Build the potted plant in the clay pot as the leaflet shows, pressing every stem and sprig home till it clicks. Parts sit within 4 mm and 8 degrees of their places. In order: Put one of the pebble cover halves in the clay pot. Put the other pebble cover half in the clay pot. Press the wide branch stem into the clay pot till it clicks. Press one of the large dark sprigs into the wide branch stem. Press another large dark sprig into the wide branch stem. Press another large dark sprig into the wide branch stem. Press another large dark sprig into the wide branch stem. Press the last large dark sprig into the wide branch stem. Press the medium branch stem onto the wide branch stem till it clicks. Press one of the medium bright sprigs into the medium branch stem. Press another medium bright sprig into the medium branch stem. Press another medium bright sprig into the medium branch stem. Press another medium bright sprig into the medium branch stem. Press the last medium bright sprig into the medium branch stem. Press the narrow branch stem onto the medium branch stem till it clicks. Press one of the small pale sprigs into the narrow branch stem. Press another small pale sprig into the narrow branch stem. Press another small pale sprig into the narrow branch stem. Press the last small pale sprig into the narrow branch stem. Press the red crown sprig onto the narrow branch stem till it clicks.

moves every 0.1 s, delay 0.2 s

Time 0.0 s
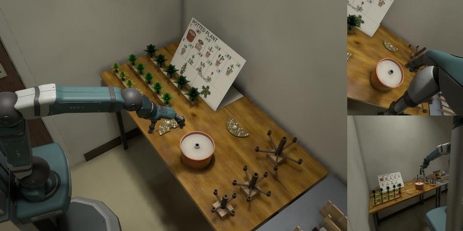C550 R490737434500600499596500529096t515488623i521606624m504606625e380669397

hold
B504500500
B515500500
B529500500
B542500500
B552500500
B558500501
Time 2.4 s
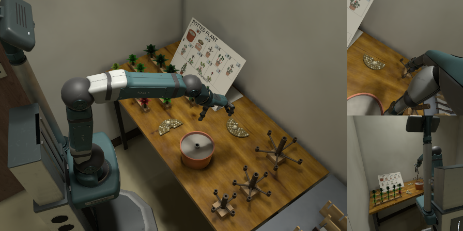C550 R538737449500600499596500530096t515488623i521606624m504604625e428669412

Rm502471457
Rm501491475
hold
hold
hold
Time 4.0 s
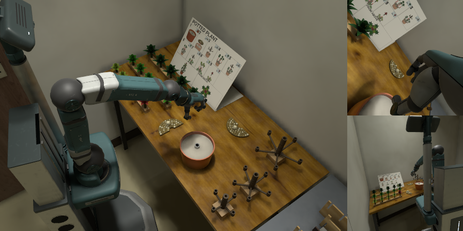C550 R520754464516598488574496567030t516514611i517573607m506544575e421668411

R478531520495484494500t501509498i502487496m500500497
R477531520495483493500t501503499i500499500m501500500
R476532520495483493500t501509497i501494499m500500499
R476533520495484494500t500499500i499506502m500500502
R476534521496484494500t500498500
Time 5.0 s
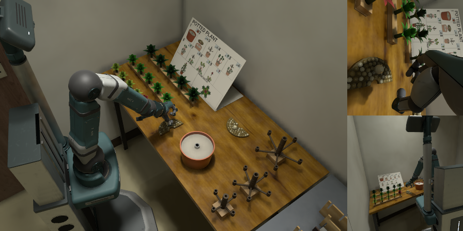C550 R497788484548587490522499598019t517523607i517571607m506544574e431670422

R491508507500496499500
R496503503
hold
hold
R499506500
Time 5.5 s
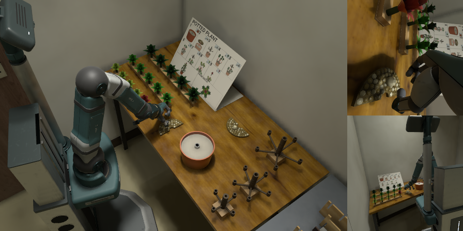C550 R493794488552585494512500599019t517523607i517571607m506544574e435672428

R499511500
R499514500
R499514500
R500512500
R500509500
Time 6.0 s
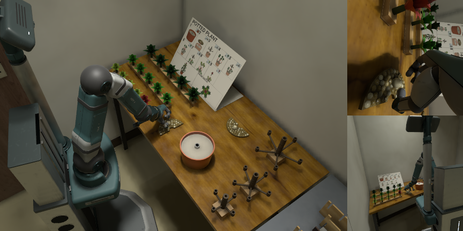C550 R492798489551586494512500599019t517523607i517571607m506544574e438673431

hold
hold
R500500500
Rt501505500i501495500
hold
Ri500495500
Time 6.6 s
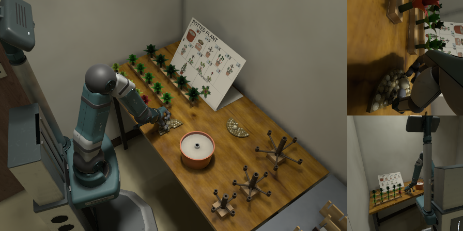C550 R492802489551586494512500599019t517523607i517571607m506544574e440675435

Ri500495500
Rt500501500i500495501
Rt499497499i500495500
Ri501495500
Rt500497500i501494500
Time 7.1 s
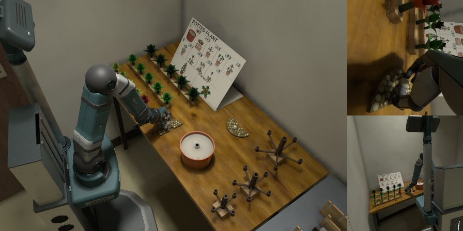C550 R492802489551586494512500599011t518528607i518563608m506543574e440675435

Rt500501500i500499499
Rt501506499i501497497m500500498
Rt501510497i501494495m500500497
Rm500500497
R500499500t500507497i501491496m500500497
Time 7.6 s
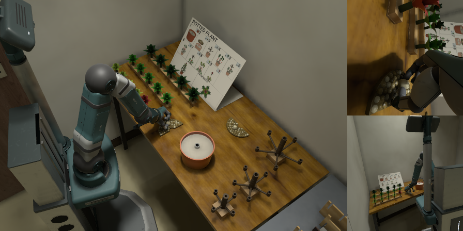C550 R492802489551586494512500599010t517527606i518559607m506544574e440675435

R500498500i502490495m500500497
R500497500500503503500t500507496i502489494m500500497
R501498500501508508500i503488493m500500497
R502499500502511511500m500500497
R501499500503513512500i502488493m500500497
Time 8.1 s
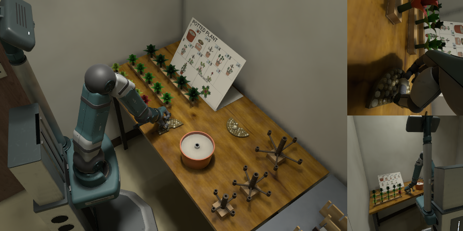C550 R492801489549587493513500599007t518530607i518561608m506544569e440674434

R501499499504513512500
R501500500504514511500t500507495m500501497
R501500500504514511500t500508495
R501500499504514510500
R501500499505514509500
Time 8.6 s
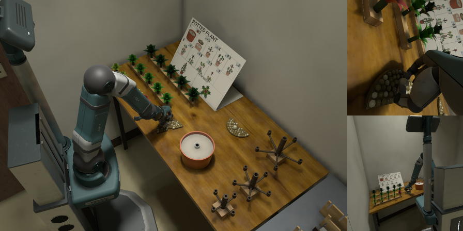C550 R492801488528595490536500593007t518530607i518561608m506544564e440674433

R501500499506515509500
R500500499506515509500
R500500499506514508500
R501500499507515508500
R501500499507515507500
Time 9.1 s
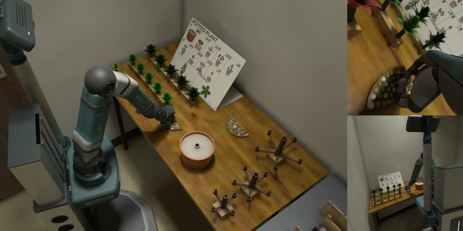C550 R492801488508600494560500580007t518530607i518561608m506545563e440674432

R500501499507514507500
R500501498508514506500
R500500498509515506500
R500500499509515506500i503487492
R500500499509514505500
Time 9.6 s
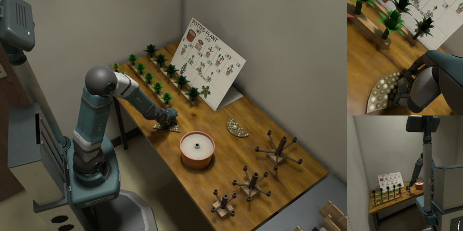C550 R491802488494600508579500561007t518530607i518561608m506545563e441674432

R500500499509513505500
R500500499510513504500
R500501498511513504500
R500501498511513504500
R500501499512512503500
